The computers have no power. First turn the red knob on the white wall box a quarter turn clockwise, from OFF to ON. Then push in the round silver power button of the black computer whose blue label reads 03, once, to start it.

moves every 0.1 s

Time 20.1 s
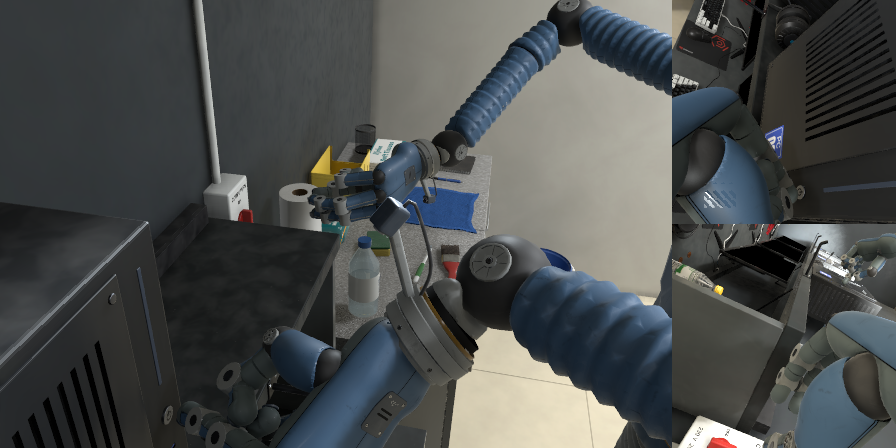C530 R493650537401515506493495400040t526542698i542608700m511608699r482565606e638576615 L466615357417535543522449583000t537430629i532423698m510430620r482436606e607579281

L491498503
L493498503
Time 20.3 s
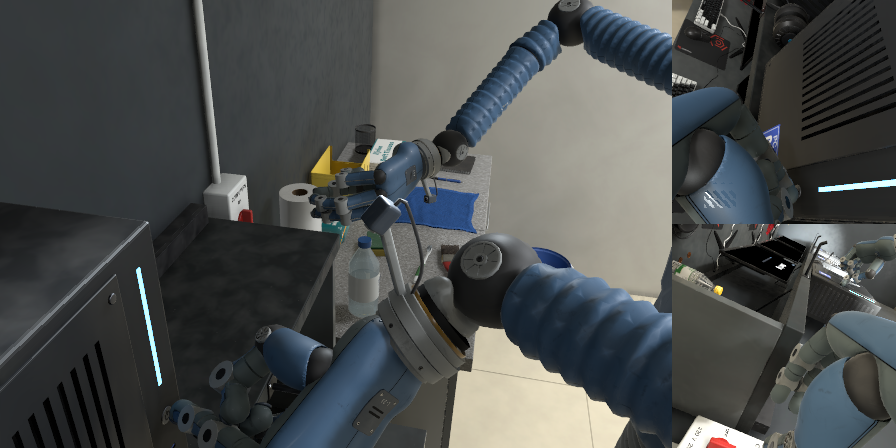C530 R493650537401514506493495400040t526542698i542608700m511608699r482565606e638576615 L465615357417535543522450584000t537430629i532424698m510430620r482436606e605578282

L495498503
L496498502500500501500i500499500
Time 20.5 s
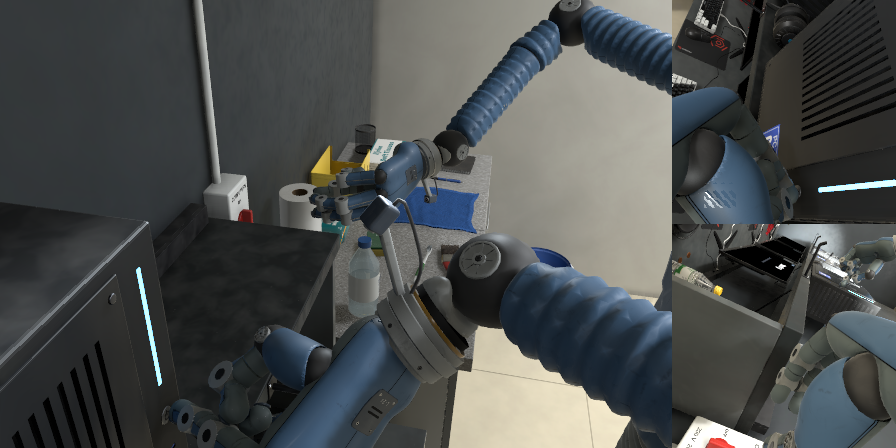C530 R493650537401514506493495400040t526542698i542608700m511608699r482565606e638576615 L465615357417535543522450584000t537430629i532424698m510430620r482436606e605577282

hold
hold
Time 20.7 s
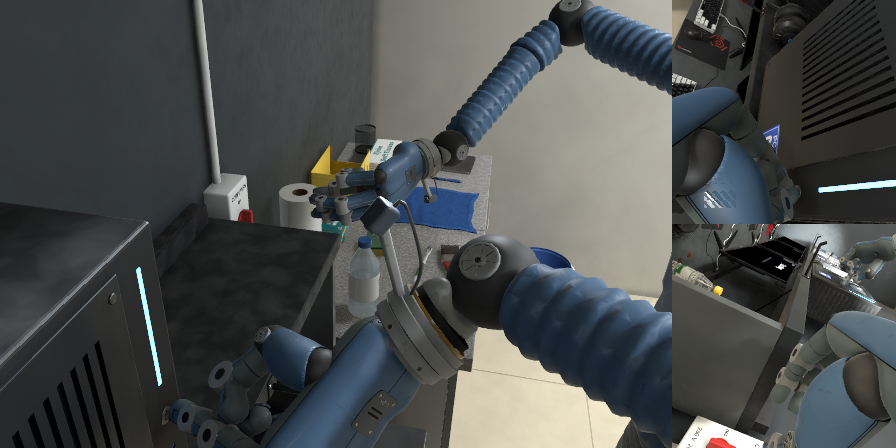C530 R493650537401514506493495400040t526542698i542608700m511608699r482565606e637576614 L465615357416535543522450584000t537431629i532425698m510430620r482436606e605577282

R501499501 Li499497501
L498497502i499496501
L504497501
L511498499
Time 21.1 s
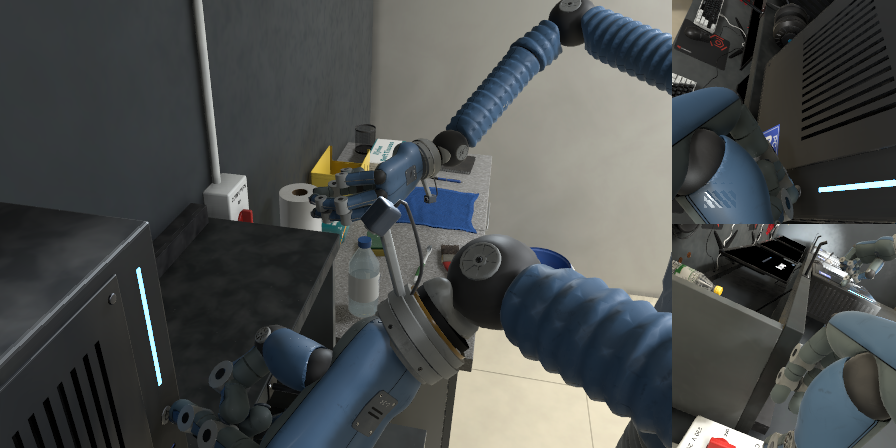C530 R493650537401514506493495400040t526542698i542608700m511608699r482565606e637576614 L465615357416534543522450583000t537431629i532424698m510430620r482436606e605577282

L523499497
L536500495i499496501
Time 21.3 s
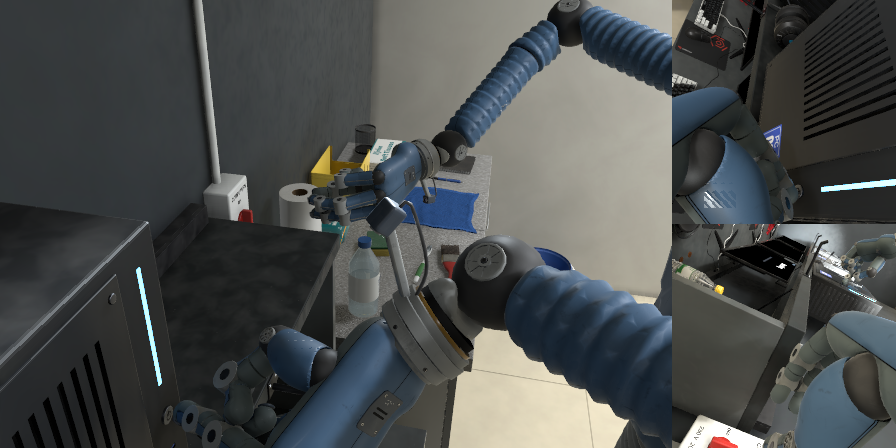C530 R492650538401515506493495400040t526542698i542608700m511608699r482565606e638576615 L467615357417535543522450584000t537431629i532424698m510430620r482436606e607579281

R504496500 L544500495i500498501
L547501496i500499500
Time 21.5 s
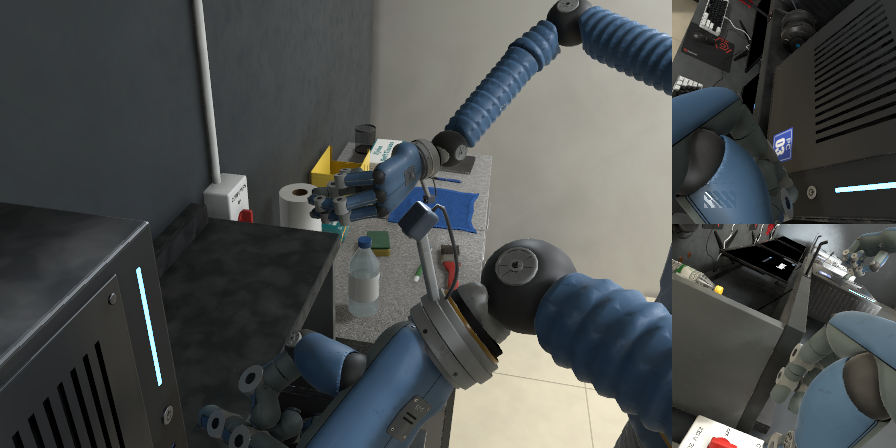C530 R493650538401514506494495400040t526542698i542608700m511608699r482565606e638576615 L474616356416534543522450584000t537430629i532423699m510430620r482436606e611584278

R502498501 L544504499
L539505502i500501500
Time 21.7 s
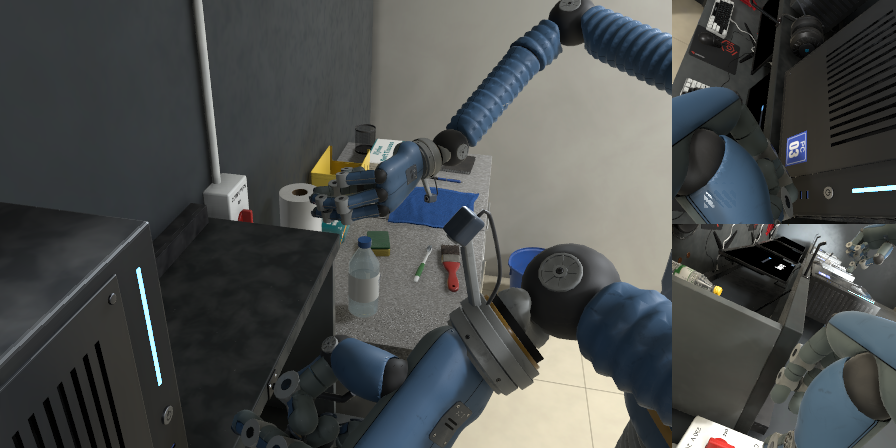C530 R493650537401514506494495400040t526542698i542608700m511608699r482565606e638576615 L482616355416534543522450584000t537429629i532423698m510430620r482436606e616589275

L530505503i500502500
L523504503
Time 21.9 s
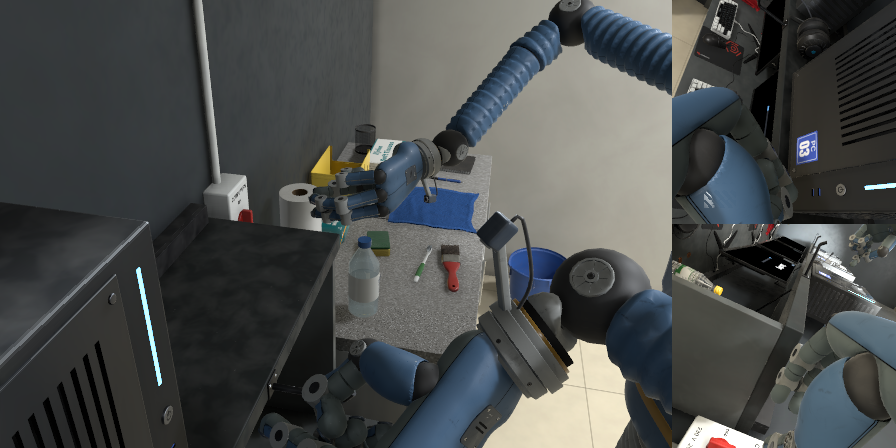C530 R493650538401514506493495400040t526542698i542608700m511608699r482565606e638576615 L488617355416534543522450584000t537429629i532423699m510430620r482436606e619593274

R502499501 L514501502i500501500
hold
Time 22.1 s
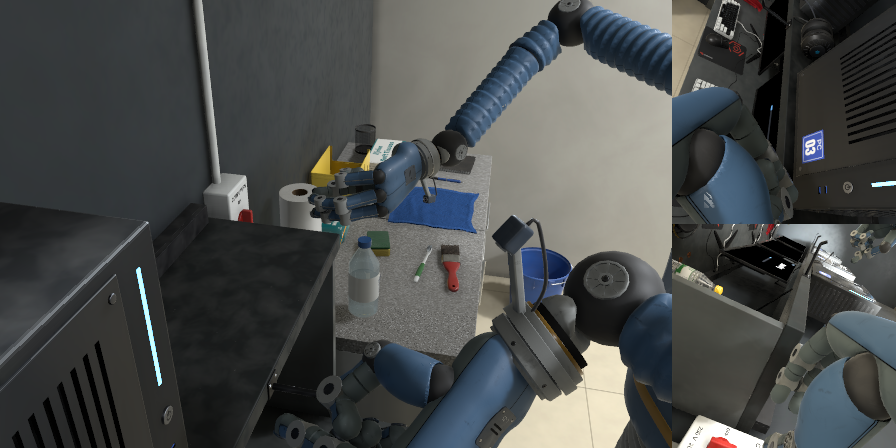C530 R493650538401514506493495400040t526542698i542608700m511608699r482565606e638576615 L491618355416534543522450584000t537430629i532424698m510430620r482436606e621595273

hold
hold
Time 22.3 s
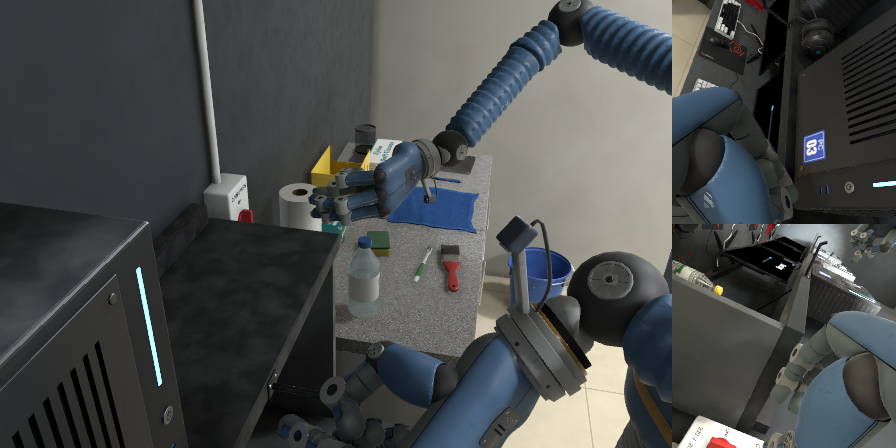C530 R493650538401514506493495400040t526542698i542608700m511608699r482565606e638576615 L491618355416534543522450584000t537430629i532423698m510430620r482436606e621595273

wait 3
R502498500
hold
hold
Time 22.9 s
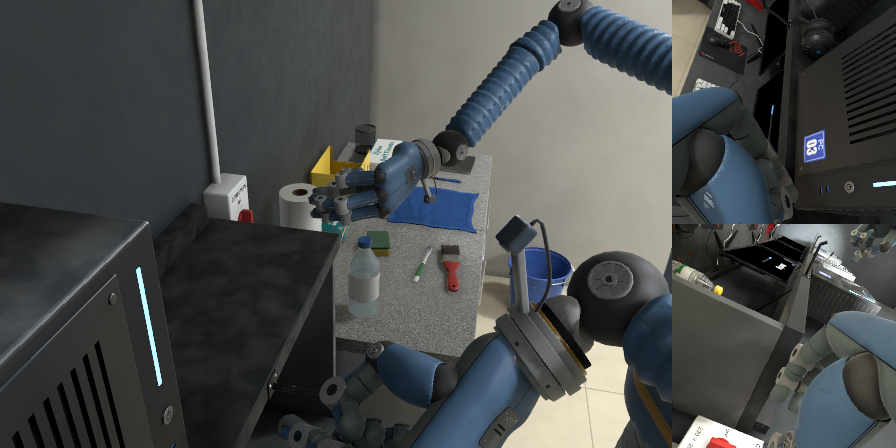C530 R493650537401514506493495400040t526542698i542608700m511608699r482565606e638576615 L491618355416534543522450583000t537430629i532423698m510430620r482436606e621595273

hold
hold
hold
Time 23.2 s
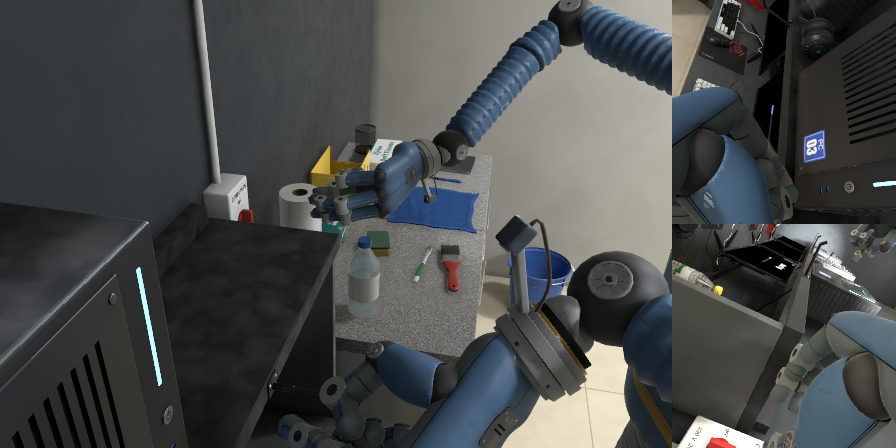C530 R493650537401514506493495400040t526542698i542608700m511608699r482565606e638576615 L491618355416534543522450583000t537430629i532423698m510430620r482436606e621595273

hold
hold
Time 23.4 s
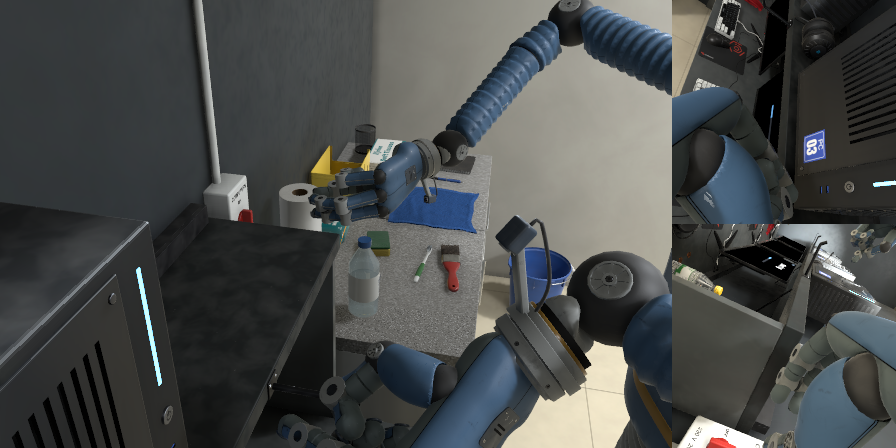C530 R493650537401514506493495400040t526542698i542608700m511608699r482565606e638576615 L491618355416534543522450583000t537430629i532423698m510430620r482436606e621595273

hold
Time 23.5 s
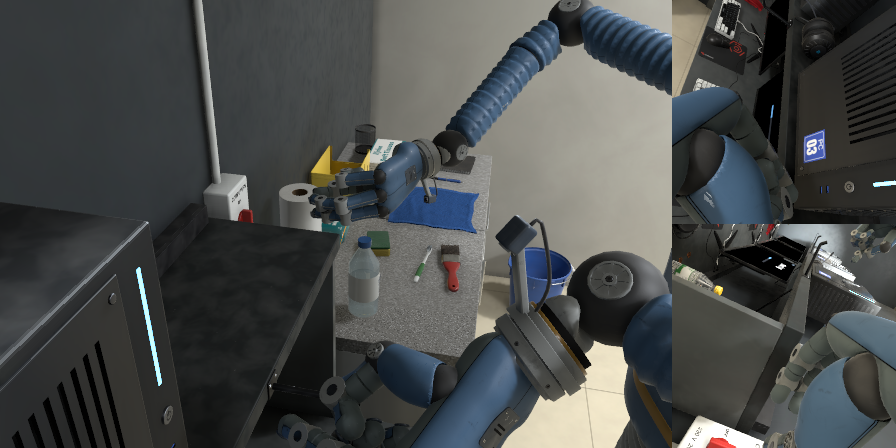C530 R493650537401514506493495400040t526542698i542608700m511608699r482565606e638576615 L491618355416534543522450583000t537430629i532423698m510430620r482436606e621595273

L502498501
done
